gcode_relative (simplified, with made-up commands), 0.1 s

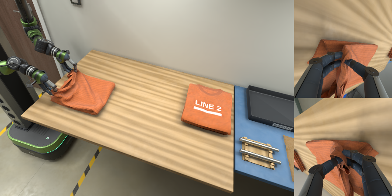R 429 -112 77, 52 1 -85, -85 7 -52, 0, tips 0 -6 142, 12 6 144, -12 7 145. L 423 101 76, 53 1 -85, 84 9 53, 0, tips 0 9 142, 12 -8 144, -12 -9 144. Base. Camera 1119 -688 843, -16 67 -72, 96 29 6

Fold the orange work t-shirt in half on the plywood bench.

T1 G91 G1 X-0.8 Y-0.2 Z-1.2 A0.0 B0.0 C0.0 S0.4
T2 G91 G1 X-0.4 Y0.0 Z-1.7 A0.0 B0.0 C0.0 S0.0
